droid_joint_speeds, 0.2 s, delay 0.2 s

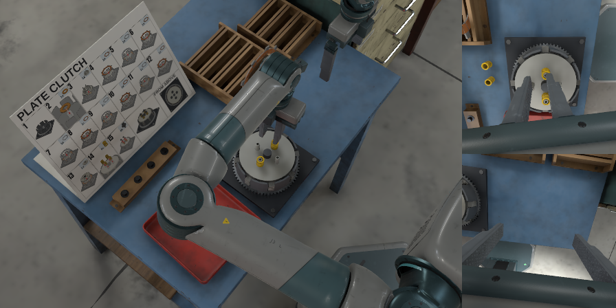R joints 116 49 -102 118 -72 89 -113, 511 -245 979, 0 0 -100, 0 -100 0, 128. L joints 98 17 -91 105 -83 90 7, 535 0 904, 1 1 -100, -99 -15 -1, 27. Torso joints 592. Camera 191 574 2140, 28 -34 -90, -77 -63 0

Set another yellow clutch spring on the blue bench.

[0.01, 0.00, 0.00, 0.00, 0.01, 0.01, 0.00, 0.00, 0.03, -0.01, -0.10, 0.01, -0.01, -0.08, -0.01, 0.79, -0.005]
